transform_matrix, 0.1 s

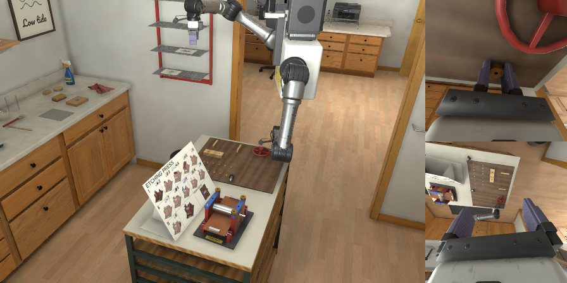R 544 -87 699, 0 0 -100, 0 -100 0, 94. L 48 -4 26, 0 -1 -100, -29 -96 1, 24. Base. Camera 345 1841 1195, 4 -86 -50, -100 -5 1
right matrix: 1.000 0.000 0.000 0.544 0.000 -1.000 0.000 -0.087 0.000 0.000 -1.000 0.699; gripper: 0.094
left matrix: 0.957 -0.289 -0.001 0.048 -0.289 -0.957 -0.011 -0.004 0.002 0.011 -1.000 0.026; gripper: 0.024
base: 0.000 0.000 0.000

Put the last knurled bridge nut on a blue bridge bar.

left matrix: 0.957 -0.290 -0.002 0.048 -0.290 -0.957 -0.011 -0.003 0.001 0.011 -1.000 0.036; gripper: 0.000
